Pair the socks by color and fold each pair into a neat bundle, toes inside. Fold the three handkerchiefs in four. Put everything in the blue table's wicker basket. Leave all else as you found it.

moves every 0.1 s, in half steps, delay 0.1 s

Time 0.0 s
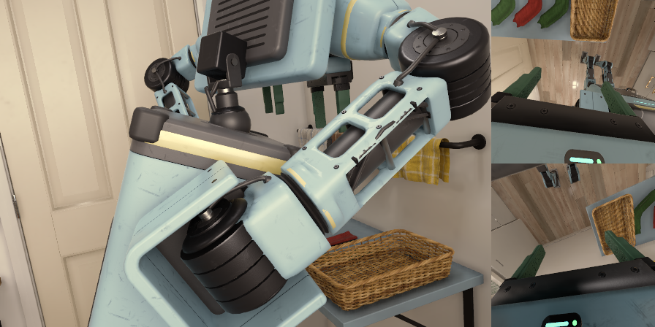C510 R537524441500600501483499598110e560503375 L514517511499600500517500402110e444486531

hold
B500501500
B500503500
B500507500
B500510500
B501513500
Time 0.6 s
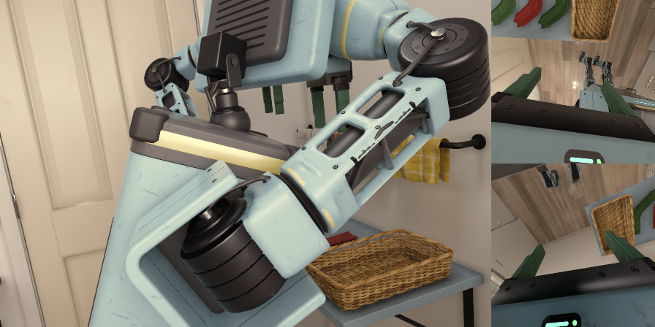C510 R537524442500600501483499598110e559503377 L514517512499600500517500401110e444486534

B501516500
B501520500
B501522500
B501525500
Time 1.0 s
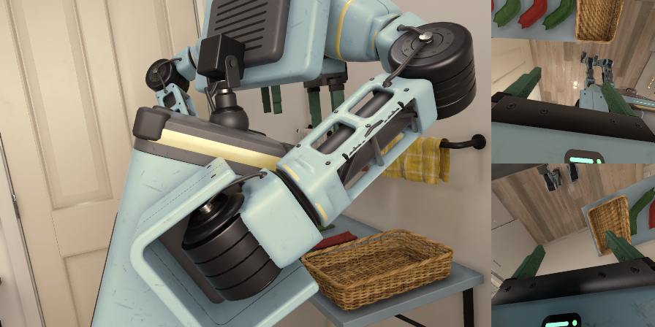C510 R536524450500600501483499598110e558503385 L513517520499600500517500401110e443486542

B501527500
B501530500
B501532500
B501533500
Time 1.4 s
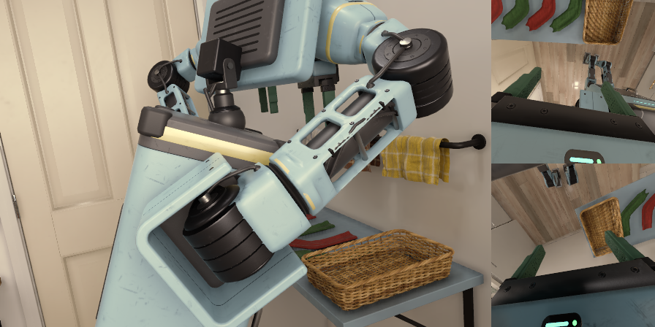C510 R535524462500600501483499598110e556503398 L511517532499600500517500401110e441486555

B501535500
B502536500
B502537500
B502538500
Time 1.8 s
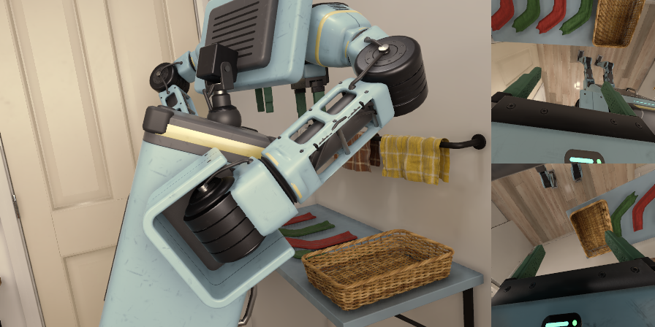C510 R532524478500600501483499598110e554503414 L509517548499600500517500401110e439486571

B501539500
B501539500
B502538500
B502538500
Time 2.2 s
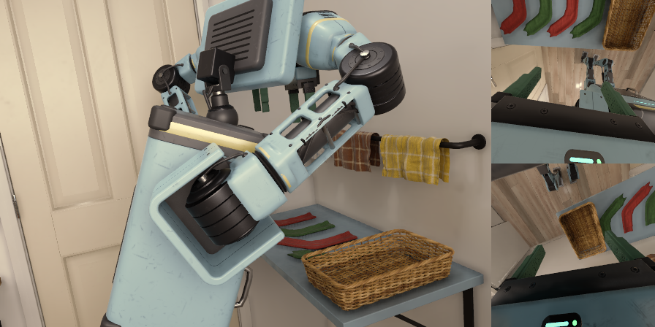C510 R530524495500600501483499599110e552503431 L507517565499600500517500401110e437486588

B501538500
B501537500
B502535500
B502534500
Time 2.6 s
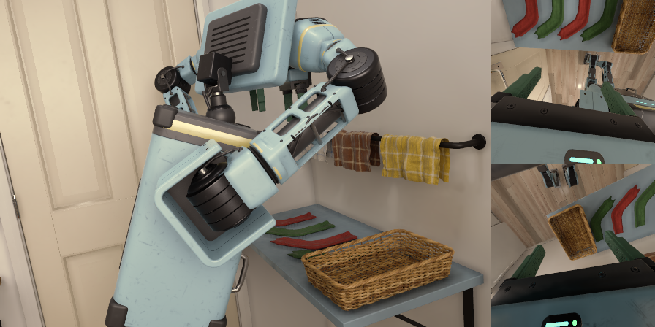C510 R528524511500600501483499599110e550503447 L505518581499600500517500401110e435486604

B501532499
B501530499
B501528500
B501526501
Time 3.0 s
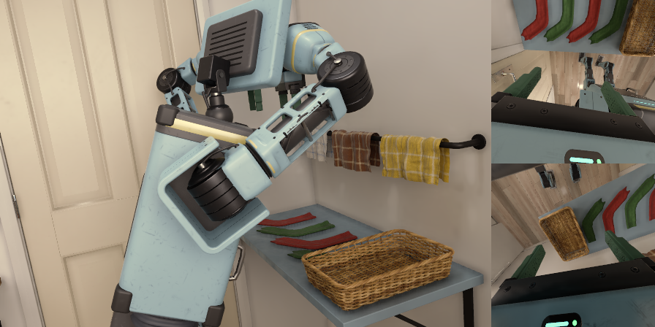C510 R526524525500600501483499599110e548503460 L503518595499600500517500401110e433486617

B501523500
B501520500
B501517500
B500514500
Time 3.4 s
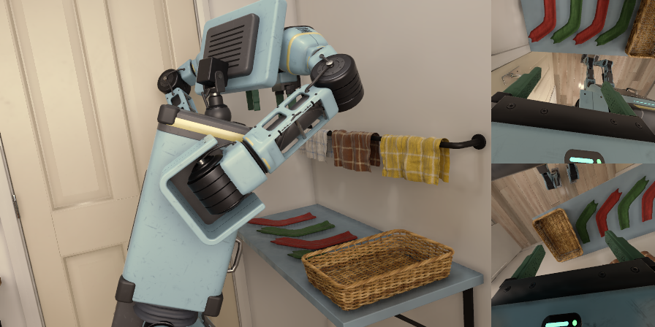C510 R525524535500600501483499599110e547503469 L502518605499600499517500401110e432486626

B500511500
B500508500
B500505500
B500502501
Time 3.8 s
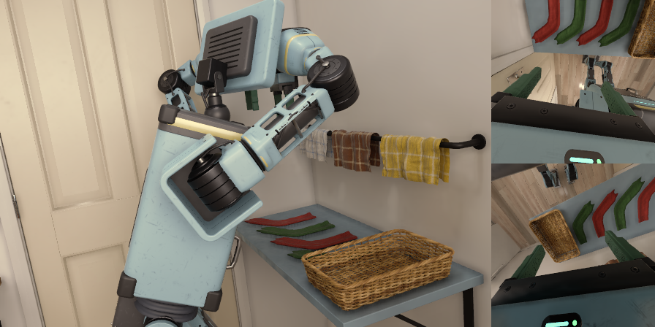C510 R524524539500600501483499599110e546503473 L501518609499600499517500401110e431486630

B500500507
B500500517
B500500528
B500500538
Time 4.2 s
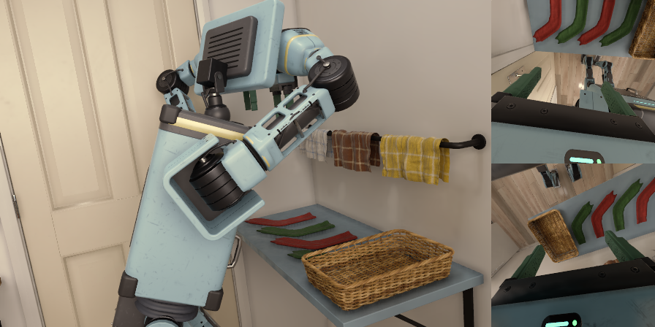C510 R523524541500600501479499598110e548503478 L498517610499600500521500402110e426486629

B500500547
B500500555
B500500562
B500500568
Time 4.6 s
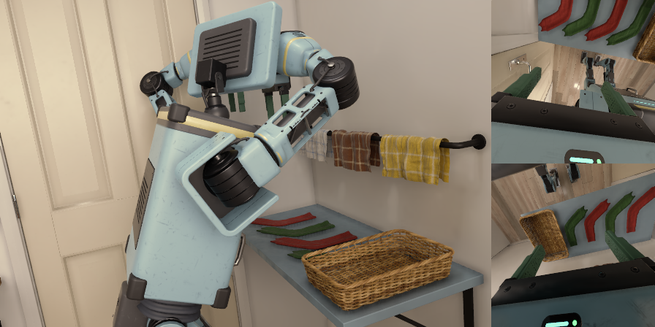C510 R518524552500600501465499594110e553503493 L483517616499600499535500406110e407486623

B500500573
B500500577
B500500578
B500500578
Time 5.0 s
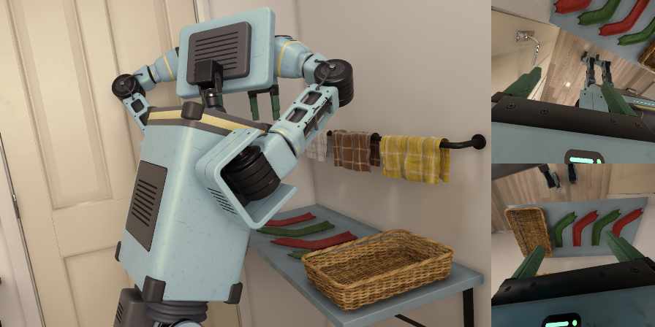C510 R508524565500600501445499583110e554503517 L458518620499600499555500417110e383486609

B500500577
B500500574
B500500570
B500500565
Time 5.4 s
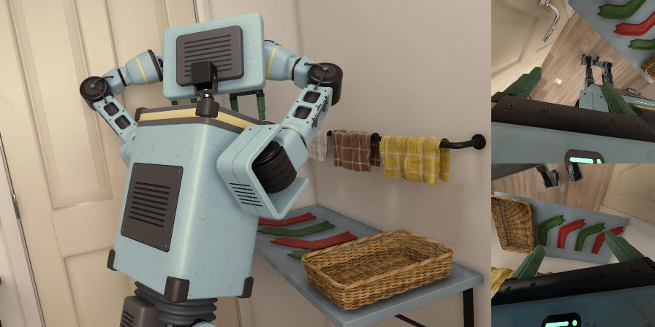C510 R494524576500600501427499568110e551503539 L434518618500600499573500432110e363486590

B500500558
B500500550
B500500541
B500500532
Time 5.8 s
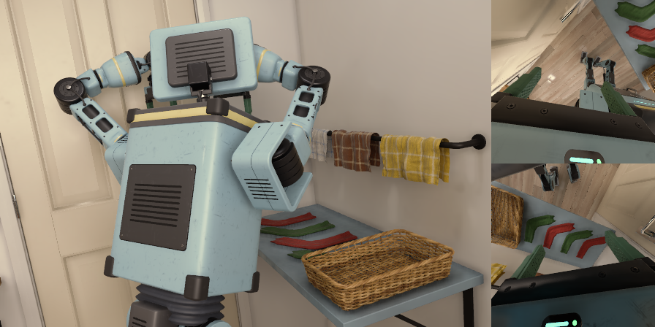C510 R483524582500600501416499555110e545503554 L416518613500600499584500445110e352486575

B500500521
B500500510
hold
hold
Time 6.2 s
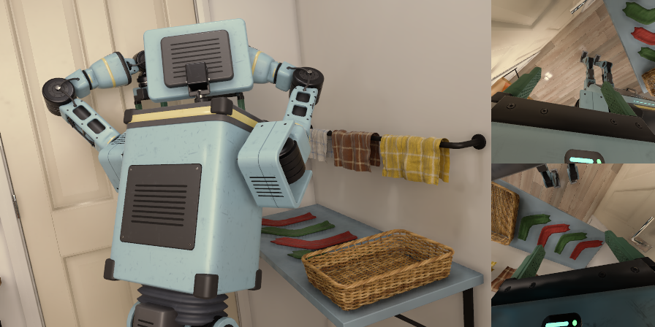C510 R479524584500600501414499550110e544503558 L411517611500600499586500450110e349486571

R517510494500508500500e523494486 L502504499 B500500500
R537520485500516500496e545488470 L506510498500500500495e494508513
R555528477500524500500e558508473 L509514497
R567536473500528500497e570514465 L509518497500502500496
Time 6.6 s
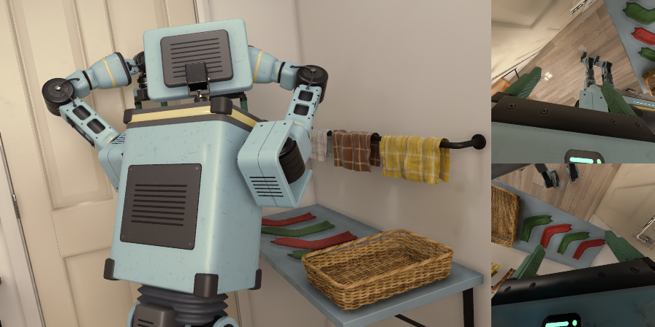C510 R484527581500600501418499557106e552503554 L411519611500600499586500450105e349487573

R569540472500530500500e574498445 L509518497
R568538470498532501497e569484430 L511518496500500500497
R566538471498532501500e564496435 L511518496500500500500
R567540473500532500497 L509518497500502500497
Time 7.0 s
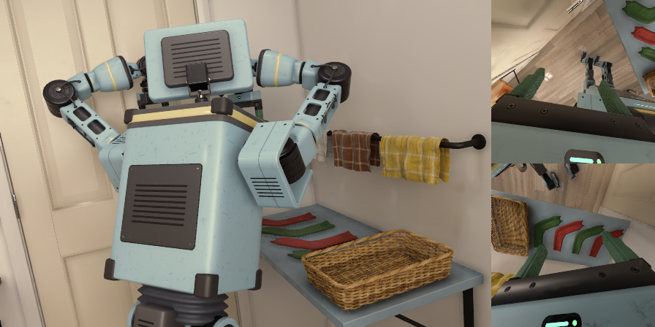C510 R499535575500600501434499575100e568502540 L414523610500600499586500449098e349487573

R565542475499532498500 L510518499e497506510
R564542476499532498500 L510520499500500500497e497510516
R561542475500530500500 L509518497
R559542475500530500495 L509518497502500499497
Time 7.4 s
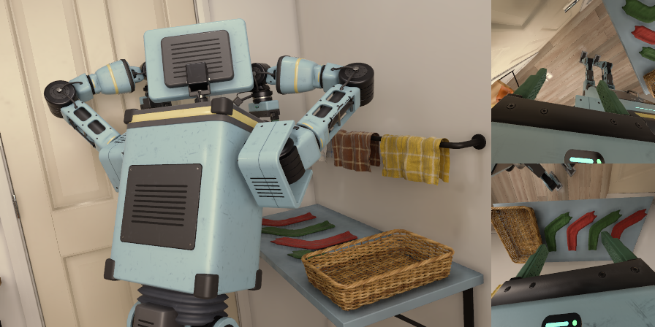C510 R514545570500600501454499589097e580508529 L416527609500600499586500449092e349488576

R558544478498532501500 L511518496
R557544480498532501497 L511518496500502500496
R555544481499532498500e532524446 L509518497
R552544480499530498500 L510518499500502500497
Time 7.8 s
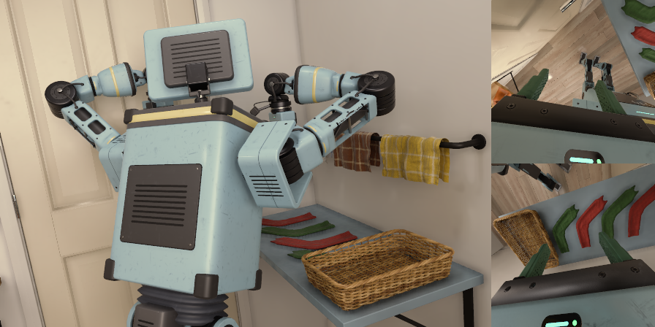C510 R526555565500600500476500597089e588515518 L418531608500600500585500448085e349488577

R551544482500530500500 L509518497
R549544483500532500495 L509518497500500500497
R548544485499532498500 L512518498
R546546486499530498496 L510518499500500500497
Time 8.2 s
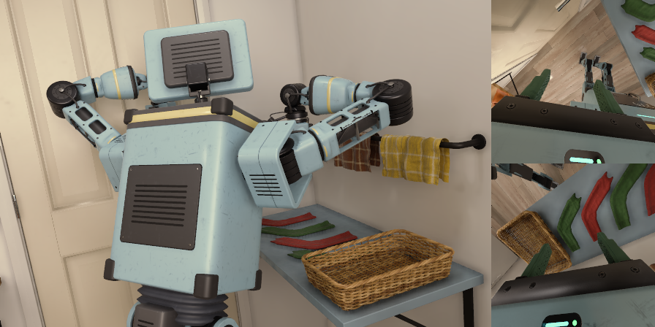C510 R538564561500600500500500600084e594522508 L420535608500600500585500448079e350488578

R544546487499530498500 L509518497
R542546487497532497497 L509518497500502500497e500502513
R543548489497532497500 L509518497e501502515
R543548489499530496496 L510518499500500500497
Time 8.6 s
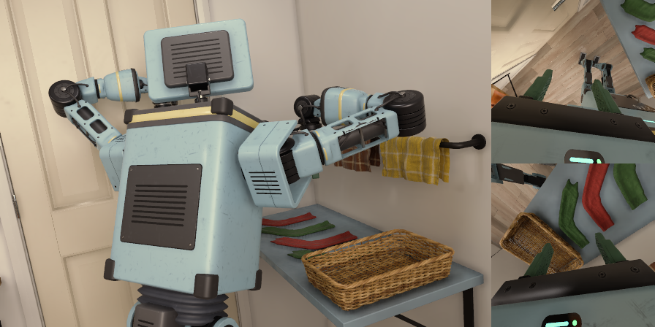C510 R547575558501600498524501597077e596529499 L422539607500600500585500447073e351488580

R542548487499530496500 L512518498
R540548486496532495497 L511518496500500500497
R538550489496532495500 L509518497
R537550491499530496496e502520476 L510518499500502500497
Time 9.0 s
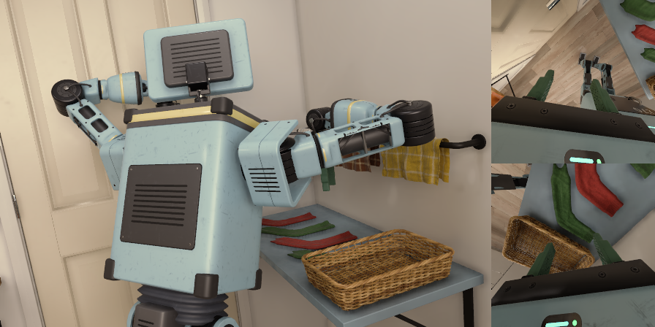C510 R557586555503600496547502588070e598535493 L425543606499600500585500447067e352487582

R537550489499530496500e502516474 L509518497
R537550489499532496497 L509518497499500498497
R535550492499532496500 L509518497
R533554491497530497496 L510520499500500500497
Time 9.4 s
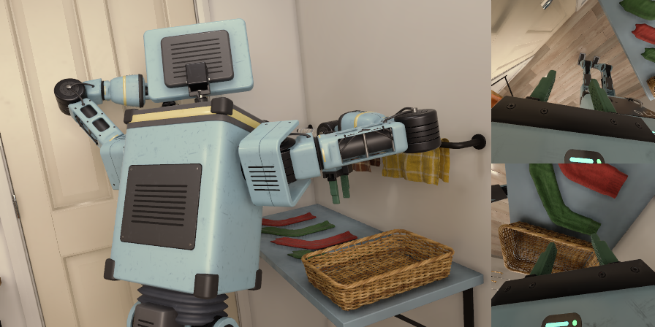C510 R565597553504600493566502575063e598539488 L427547606500600500584500446061e354487583

R532552493497530497500 L510518499
R530554494499532496497 L511516496500502500497e507502514
R530552494499532496500 L509516497
R526552495497530497497 L510518499
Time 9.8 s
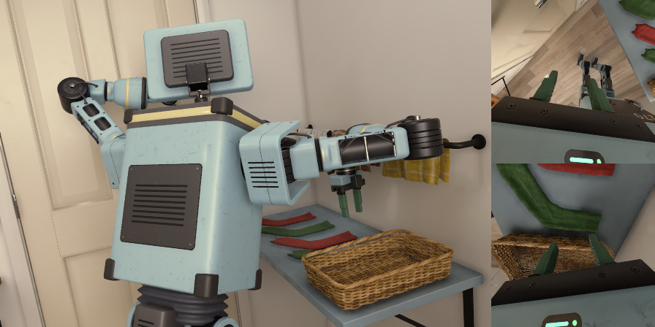C510 R572609552505599490582501557056e598544486 L429551605500600500584500446055e356486586

R524550496497528497500 L510516499
R520544497499524496500 L508514497500500500497
R514534497499520496500e500504506 L506512498
R510524499499514498500 L504508499
